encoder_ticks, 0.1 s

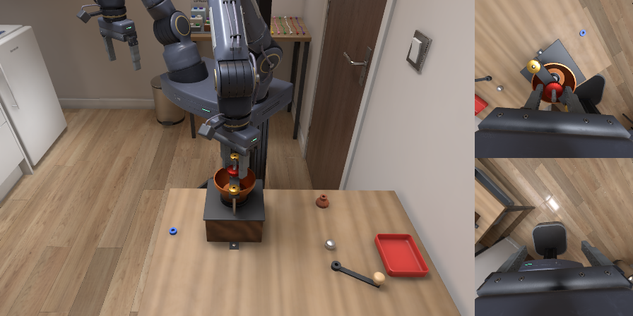R joints -4 17 33 106 -26 74 47, 367 -87 1129, 0 0 -100, 0 -100 0, 110. L joints -22 41 -67 94 25 57 128, 448 401 1009, 0 0 -100, -11 -99 0, 44. Torso joints 584. Base. Camera 924 778 1500, -63 -49 -61, -61 79 0
2006,2244,2418,3255,1747,2885,2581,110,1801,2511,1291,3112,2329,2697,3501,44,584,0,0,2048

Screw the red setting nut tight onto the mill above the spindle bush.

2006,2244,2418,3255,1748,2885,2580,110,1770,2567,1210,3113,2413,2725,3787,44,584,0,0,2048
